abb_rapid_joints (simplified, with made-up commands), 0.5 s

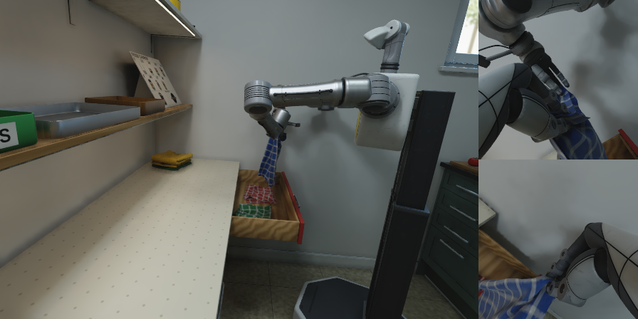R joints 59 60 -56 118 61 -116 121, 603 -318 1082, -17 7 -98, 46 -87 -14, 0, tips 16 36 134, 25 51 135, 7 53 136, -12 52 131. L joints 79 37 -99 109 -31 -22 116, 527 -166 1082, 19 -54 -82, -31 76 -57, 0, tips 17 -40 135, 26 -52 135, 7 -53 137, -11 -51 131. Torso joints 822. Base. Camera 77 1257 1313, 42 -87 -26, -89 -45 7
T_ROB_R: MoveAbsJ [59.1,60.4,-56.2,117.8,60.8,-115.8,120.6], v10, fine, tool0;
T_ROB_R: g_MoveTo 0.0;
T_ROB_R: Set_thumb [16.2,36.0,134.2];
T_ROB_R: Set_index [24.6,51.0,134.7];
T_ROB_R: Set_middle [7.0,52.9,136.3];
T_ROB_R: Set_ring [-11.6,51.8,131.3];
T_ROB_L: MoveAbsJ [78.8,37.2,-98.9,108.6,-30.9,-21.5,115.9], v10, fine, tool0;
T_ROB_L: g_MoveTo 0.0;
T_ROB_L: Set_thumb [16.7,-39.9,134.9];
T_ROB_L: Set_index [26.5,-51.9,135.0];
T_ROB_L: Set_middle [7.3,-53.2,136.5];
T_ROB_L: Set_ring [-11.3,-51.4,131.1];
Set_torso [821.7];
Set_base [0.0,0.0,0.0];

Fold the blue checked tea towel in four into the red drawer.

T_ROB_R: MoveAbsJ [61.4,60.7,-58.9,115.4,65.2,-114.6,122.2], v30, fine, tool0;
T_ROB_R: Set_thumb [17.2,48.4,130.4];
T_ROB_R: Set_index [22.5,44.7,131.8];
T_ROB_R: Set_middle [5.8,47.0,133.9];
T_ROB_R: Set_ring [-11.6,51.7,131.2];
T_ROB_L: MoveAbsJ [77.9,37.0,-98.6,108.0,-30.5,-20.7,116.4], v10, fine, tool0;
T_ROB_L: g_MoveTo 0.5;
T_ROB_L: Set_thumb [19.5,-62.8,126.0];
T_ROB_L: Set_index [21.7,-40.1,129.6];
T_ROB_L: Set_middle [6.0,-44.4,131.9];
T_ROB_L: Set_ring [-11.3,-51.8,130.9];
Set_torso [823.3];
